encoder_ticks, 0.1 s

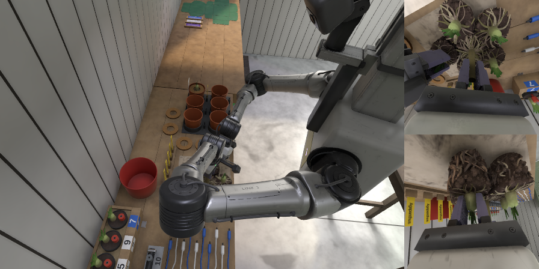R joints 61 21 -91 113 49 -55 19, 396 85 96, 14 58 -80, -97 24 0, 20. L joints 101 39 -124 128 80 -64 79, 383 160 145, 0 -1 -100, 17 99 -1, 13. Torso joints 509. Base. Camera 243 640 956, 23 -61 -76, -91 -41 6
2740,2291,1013,3330,2609,1426,2264,20,3193,2492,643,3499,2958,1325,2945,13,509,0,0,2048

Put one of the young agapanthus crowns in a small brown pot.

2746,2307,1016,3340,2619,1429,2256,18,3199,2492,644,3499,2966,1320,2942,0,509,0,0,2048
